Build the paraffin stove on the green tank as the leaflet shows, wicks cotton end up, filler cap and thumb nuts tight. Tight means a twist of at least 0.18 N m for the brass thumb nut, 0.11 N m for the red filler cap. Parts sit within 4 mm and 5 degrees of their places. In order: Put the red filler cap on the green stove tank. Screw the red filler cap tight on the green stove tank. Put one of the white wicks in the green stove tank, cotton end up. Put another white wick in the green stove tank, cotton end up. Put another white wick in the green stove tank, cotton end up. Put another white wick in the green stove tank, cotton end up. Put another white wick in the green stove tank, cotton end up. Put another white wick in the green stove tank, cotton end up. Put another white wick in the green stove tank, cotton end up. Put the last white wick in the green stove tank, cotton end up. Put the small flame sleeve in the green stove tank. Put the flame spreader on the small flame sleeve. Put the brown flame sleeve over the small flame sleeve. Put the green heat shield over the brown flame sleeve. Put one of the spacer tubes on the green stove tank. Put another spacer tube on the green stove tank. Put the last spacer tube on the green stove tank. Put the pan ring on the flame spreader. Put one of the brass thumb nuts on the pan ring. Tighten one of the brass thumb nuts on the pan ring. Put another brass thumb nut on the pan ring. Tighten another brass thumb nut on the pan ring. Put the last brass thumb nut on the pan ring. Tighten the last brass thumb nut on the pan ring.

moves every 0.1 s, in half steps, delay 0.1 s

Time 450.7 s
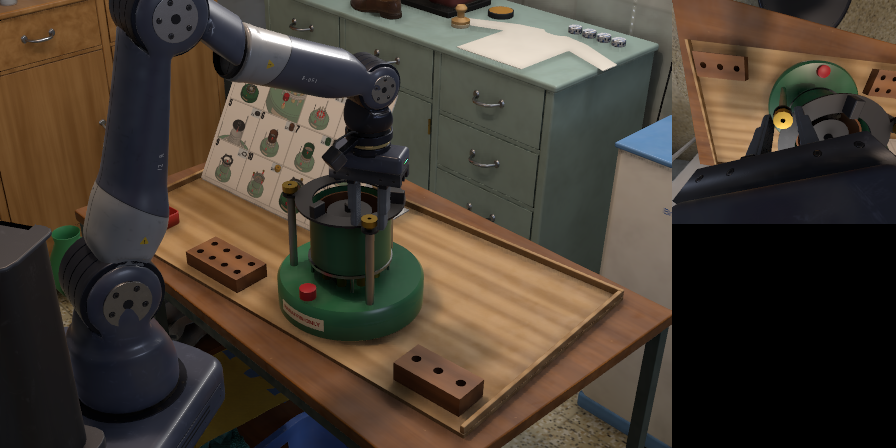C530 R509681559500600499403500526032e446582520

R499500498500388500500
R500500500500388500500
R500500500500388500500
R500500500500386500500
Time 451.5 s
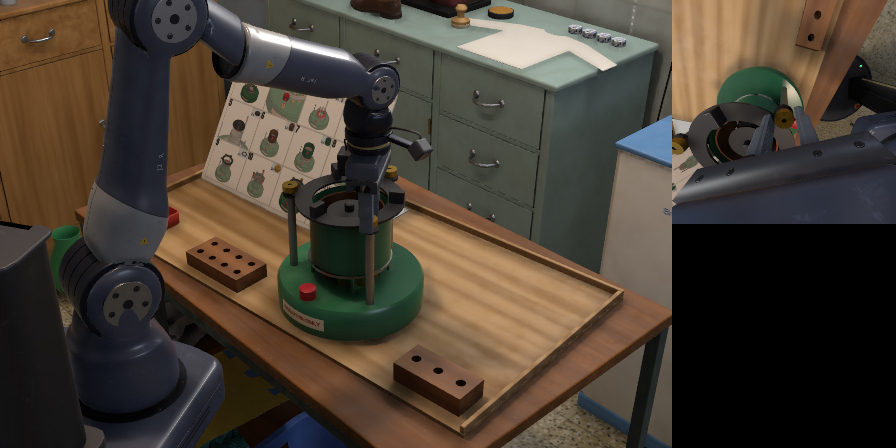C530 R510681559500600500488500401032e446582520

R500500500498388501500
R499498498497388499500
R498500501500386500500
R498500501500388500500
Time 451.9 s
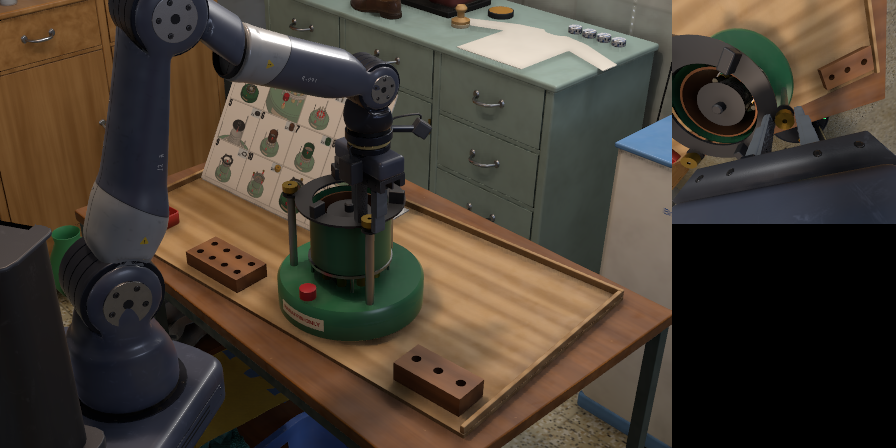C530 R509681559500600500575499434032e446582520

R499500498500388500500
R499498498500386500500
R500498500500388500500
R500500500499388498500
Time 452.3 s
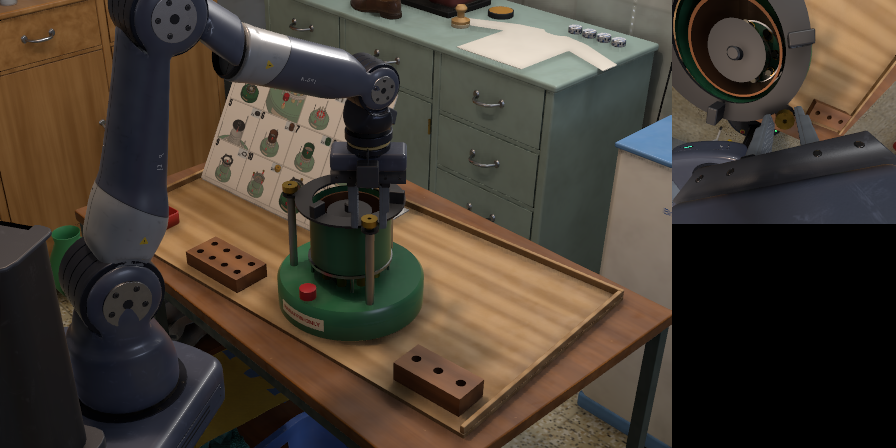C530 R509681559500600500599500513032e446582520

R500500500497386499500
R499498498498388501500
R499500498500386500500
R500500500500388500500
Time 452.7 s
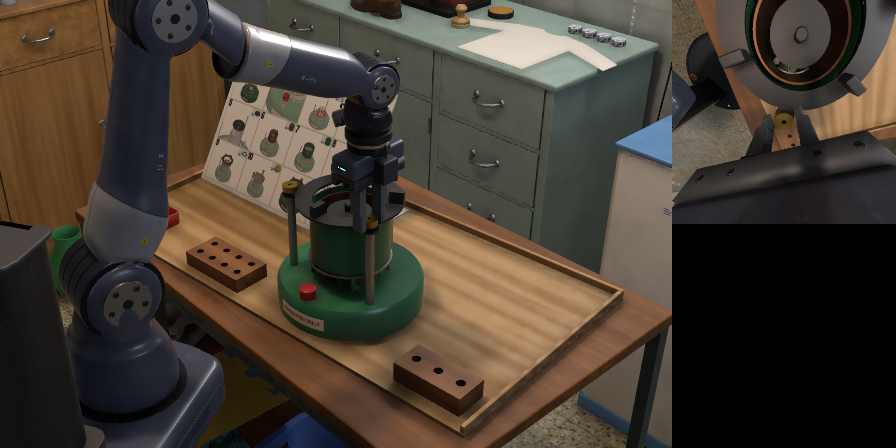C530 R509681559500600499563500578032e446582520

R500498500500390500500
R500500500500408500500
R499500498500428500500
R499500498500460500500
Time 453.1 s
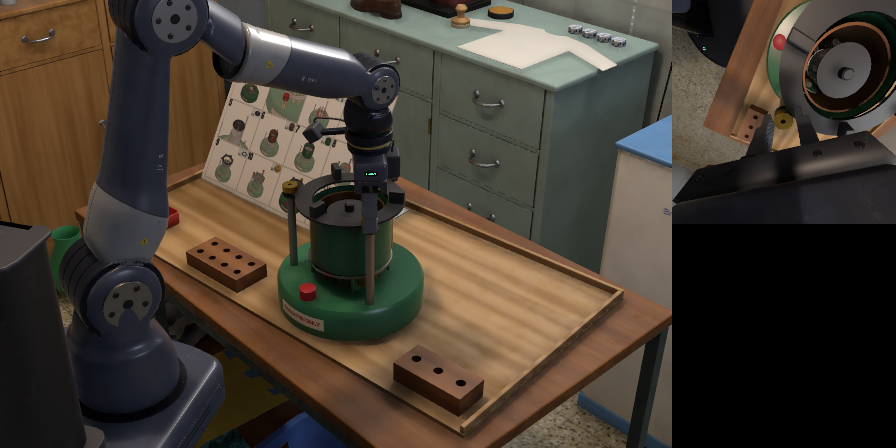C530 R510681559500600500492500600032e446582520

hold
hold
R500498500500530500489
R500498500500560500500
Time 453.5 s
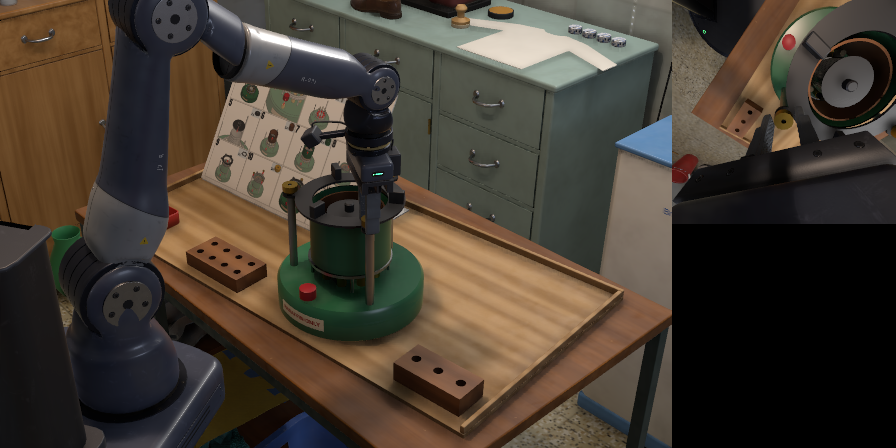C530 R510681559500600500490500599026e446582520

R498500501500586500500
R498500501500602500500
R498500501500612500500
R498500501502614499496
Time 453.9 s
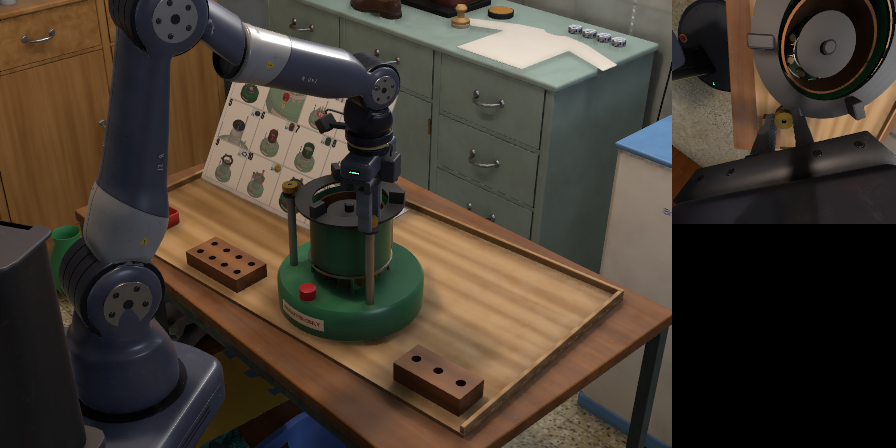C530 R510681559500600499550500587024e446582520

R498500501502614499500
R498500501500612500500
R498500501500612500500
R498500501502612499500
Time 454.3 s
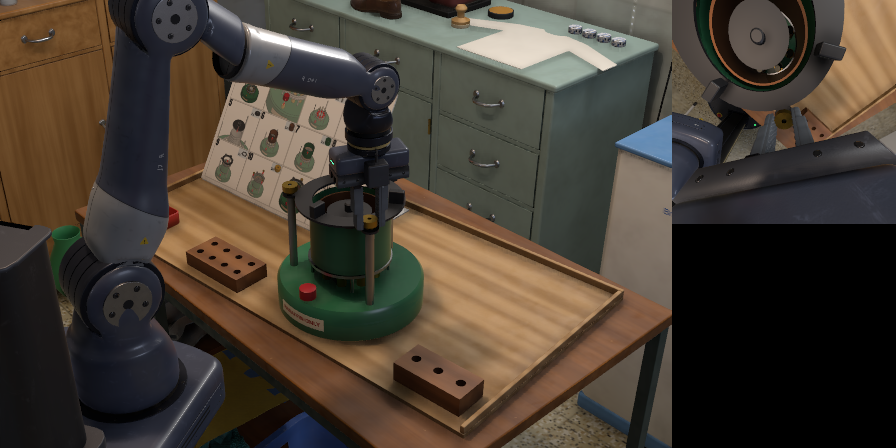C530 R510681559501600499598500518024e446582520

R498500501502614499500
R498500501502612499500
R498500501500612500500
R498500501501614502500
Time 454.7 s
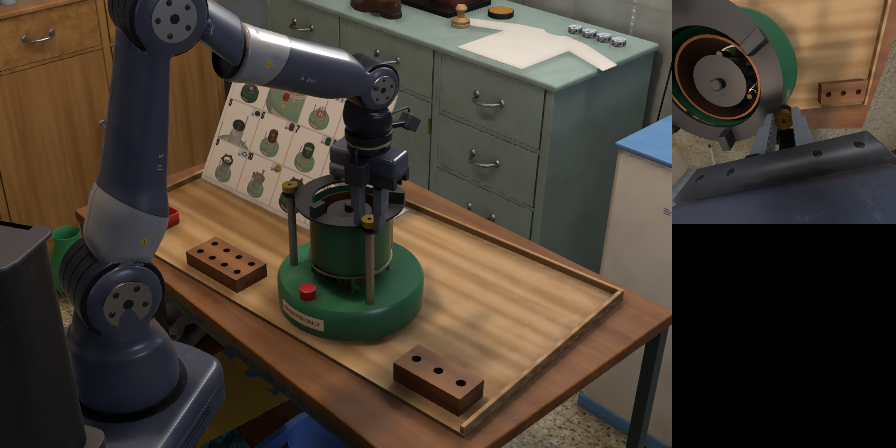C530 R510681559501600499578499438024e446582520

R498500501503614501500
R498500501502614499500
R498500501502612499500
R498500501502612499500
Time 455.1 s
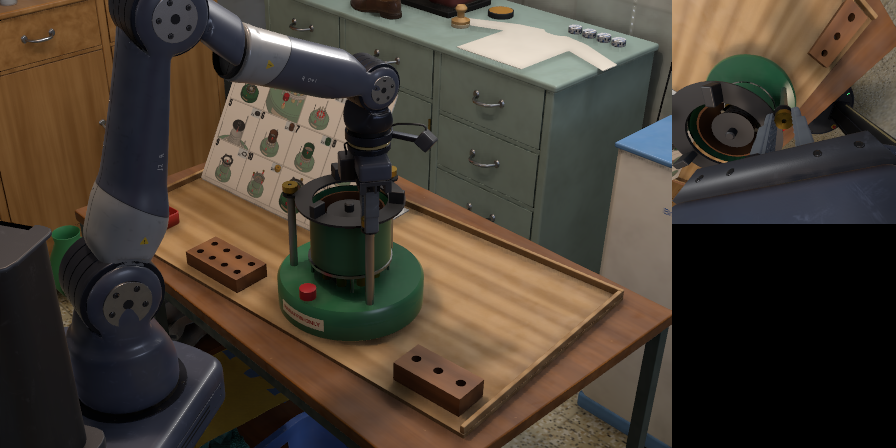C530 R510681559501600499503499400024e446582520

R498500501502614499500
R498500501502612499500
R499500503502612499500
R499500503502614499500
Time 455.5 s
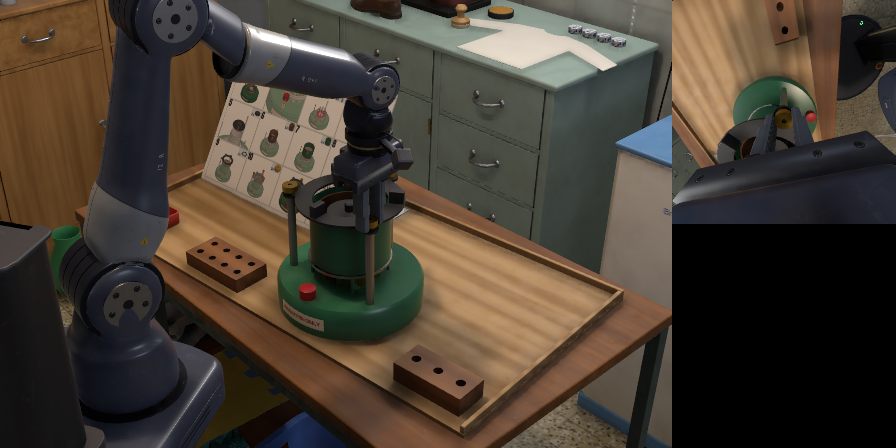C530 R510681559501600499426500432024e446582520

R499500503502612499500
R499500503502612499500
R499500503502612499500
R499500503502608499500
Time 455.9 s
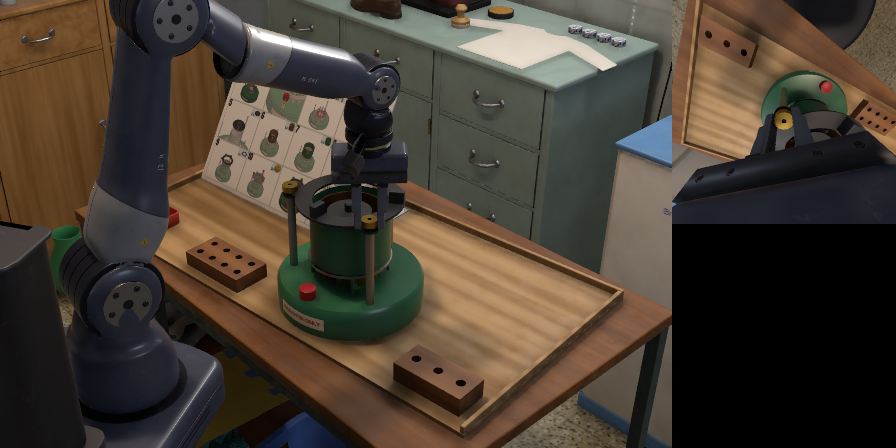C530 R510681559500600499401500512024e446582520

R499500503502592499500
R499500503502568499515
R499500503502512499508
R500500500500456500500
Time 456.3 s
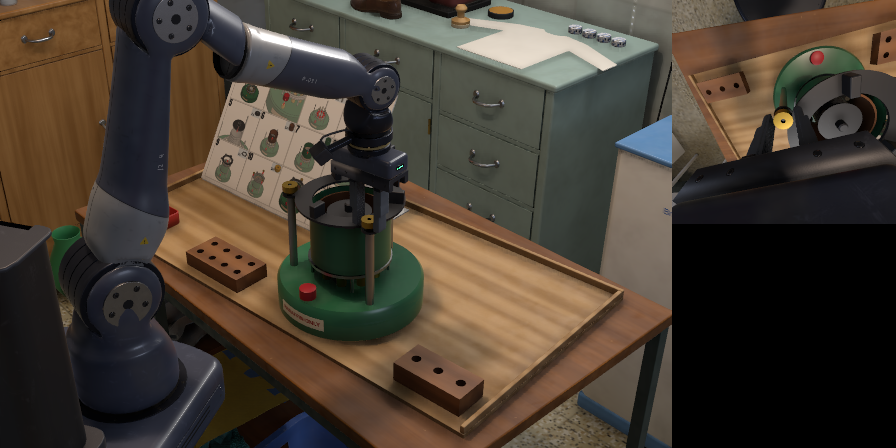C530 R509681559500600500424500565035e446582520

R499498498500416500500
R499498498500396500500
R499500498500388500500
R500500500500386500500
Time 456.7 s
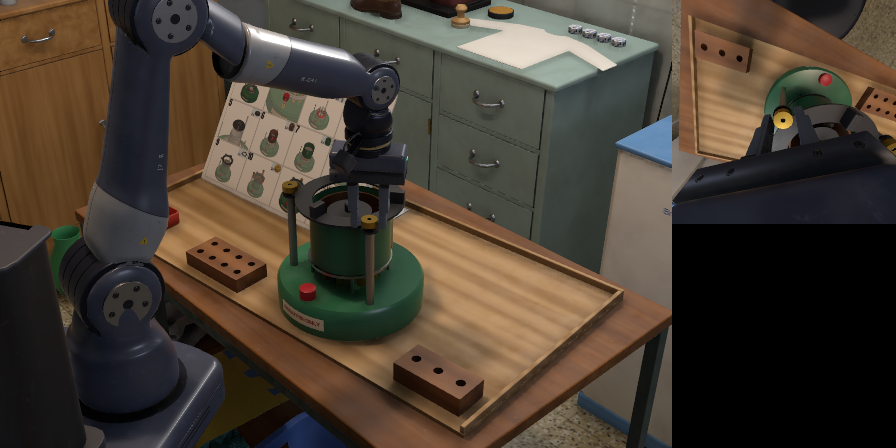C530 R509681559500600500400500494032e446582520

R500500500500388500500
R500500500500388500500
R499500498500388500500
R499498498500386500500
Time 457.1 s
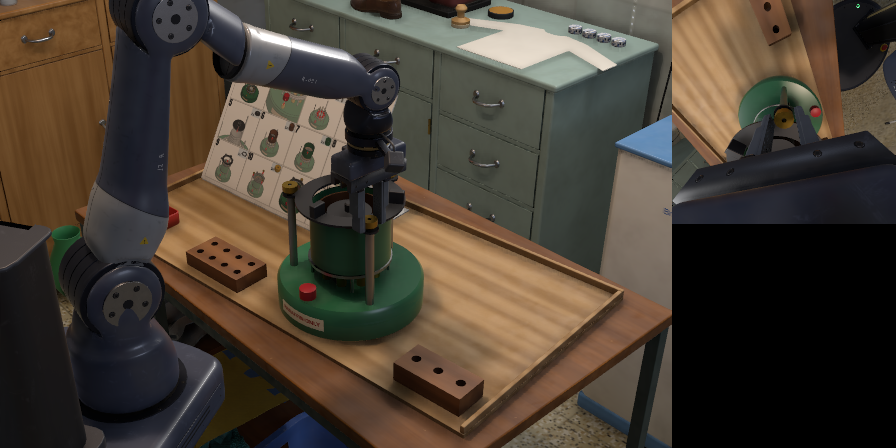C530 R510681559500600500431500428032e446582520

R500498500499388498500
R500500500499386498500
R500500500498386501500
R500500500498388501500
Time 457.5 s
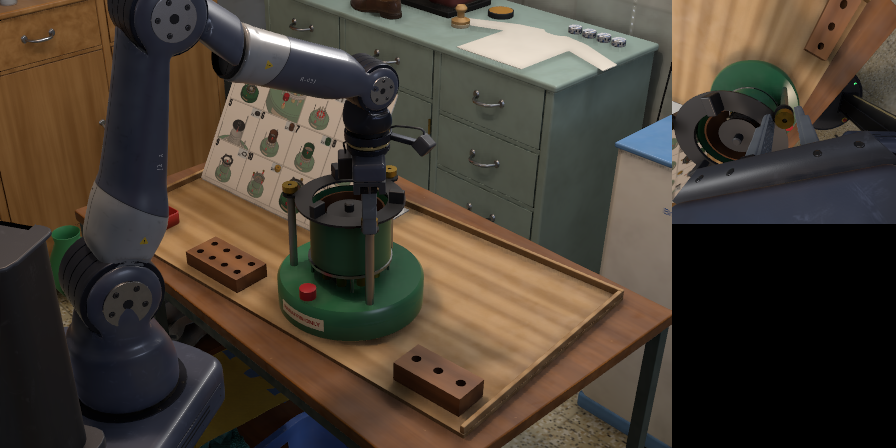C530 R510681559501600500510500401032e446582520

R500500500500390500500
R497498499500386500500
R499498498498388501500
R500500500498388501500
